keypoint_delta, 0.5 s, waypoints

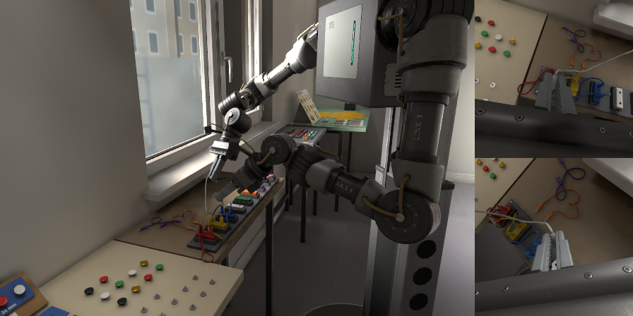R -90 355 1038, -43 82 -38, -55 10 83, 8. L -52 336 822, -72 66 24, 32 1 95, 8. Base. Camera 1235, -1 27 96, 100 2 0

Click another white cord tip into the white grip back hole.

R565509452462459477468457463 L536508464493496491500497506 B500500500
